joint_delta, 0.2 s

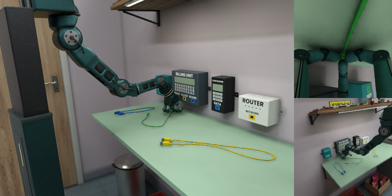R joints 5 37 59 -16 -62 -88, 705 -18 9, 49 39 -78, -23 92 32, 6, tips 0 -16 136, 10 6 136, -5 3 132. Torso joints 697. Base. Camera -340 -998 420, 63 74 -22, 75 -66 -6

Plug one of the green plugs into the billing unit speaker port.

R499486546504470491494t500508495i491495493m501499500 B500500500
